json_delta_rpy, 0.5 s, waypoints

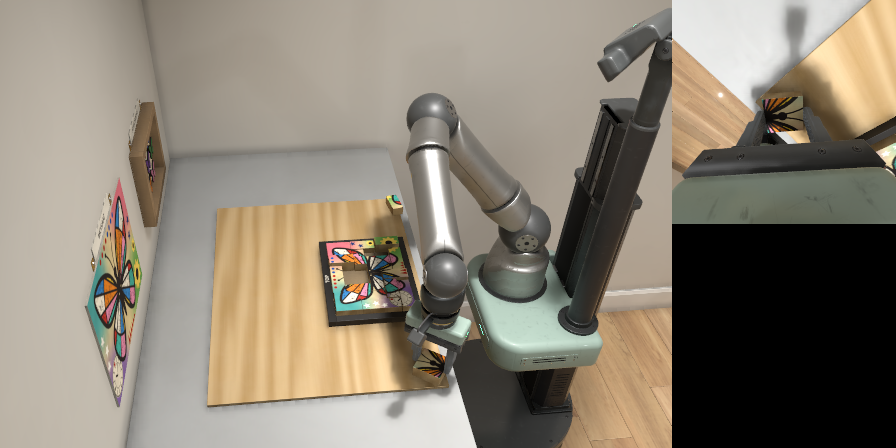R 321 330 41, 0 0 -100, 82 -57 0, 54. Base. Camera 597 1153 1066, -8 -77 -63, -100 10 1

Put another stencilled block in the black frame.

{"arm": {"position": {"x": 13.9, "y": -29.8, "z": 50.3}, "rotation": {"roll": 0.1, "pitch": 0.0, "yaw": 4.7}, "grip": 0.44}, "base": {"forward": 0.0, "left": 0.1, "turn_left": 0.0}}
